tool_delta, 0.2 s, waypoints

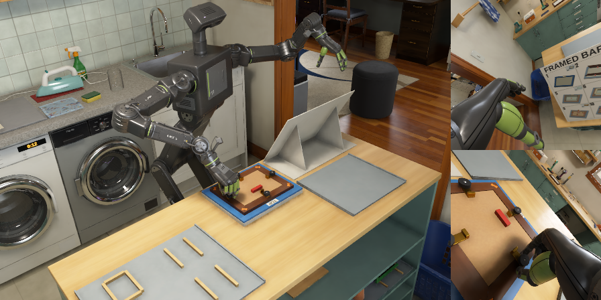R -43 1000 1379, -1 100 0, 86 1 -51, 15, tips 15 26 124, 15 68 126, 7 43 70, -10 40 64, -22 40 57. L 445 731 1967, 0 100 0, -85 0 52, 96, tips 15 12 123, 21 -106 124, 4 -106 125, -13 -107 122, -28 -104 102. Base. Camera 1061, -3 50 86, 100 6 0

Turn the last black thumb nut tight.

R499500500499500471499t500500500i500500499m500500502r500500502l501499503 L500500500 B500500500
